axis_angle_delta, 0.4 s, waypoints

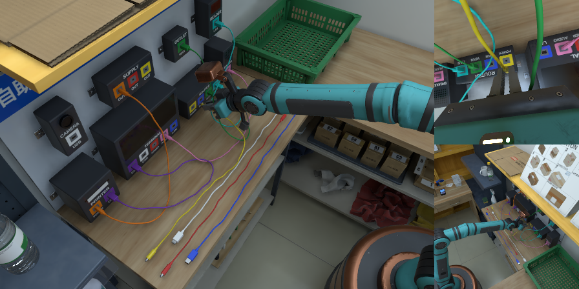R 923 -126 91, 80 -13 -59, 16 99 0, 11. Camera 551 615 906, 26 -57 -78, -91 -42 0

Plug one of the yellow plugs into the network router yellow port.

position: 0.5 -0.1 -0.2; rotation: 0.36 -0.86 0.36 0.2; gripper: 0.0
